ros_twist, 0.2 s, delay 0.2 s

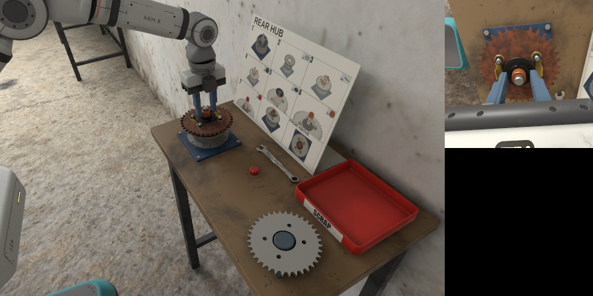R 705 130 113, -1 0 -100, 99 14 -1, 36. Base. Camera 498 -594 605, 25 72 -65, 93 -36 -4

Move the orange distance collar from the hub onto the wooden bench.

twist: {linear: {x: -0.003, y: -0.001, z: -0.004}, angular: {x: 0.00, y: 0.00, z: 0.00}}
gripper: {position: 0.000}
cmd_vel: {linear: {x: 0.000, y: 0.000}, angular: {z: 0.00}}
